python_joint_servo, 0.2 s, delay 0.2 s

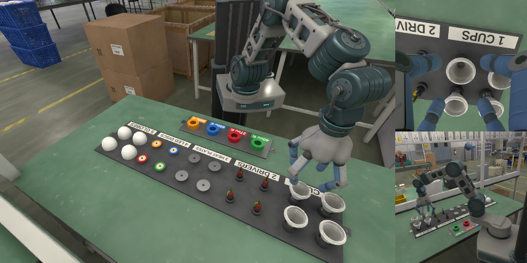R joints 12 -23 23 94 0 63 -10, 621 46 131, 0 0 -100, 93 36 0, 77, tips 0 -48 157, 48 0 158, 0 48 158, -48 0 158. Torso joints 538. Base. Camera 926 -265 575, -75 3 -66, 7 100 -3
arm.servo_j([0.203, -0.397, 0.401, 1.637, -0.002, 1.107, -0.173])
arm.gripper.move(0.077)
arm.move_thumb(0.000, -0.048, 0.157)
arm.move_index(0.048, 0.000, 0.158)
arm.move_middle(0.000, 0.048, 0.158)
arm.move_ring(-0.048, 0.000, 0.158)
torso.move(0.538)
base.move(0.000, 0.000, 0.000)

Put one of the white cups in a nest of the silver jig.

arm.servo_j([0.189, -0.375, 0.468, 1.660, -0.002, 1.011, -0.063])
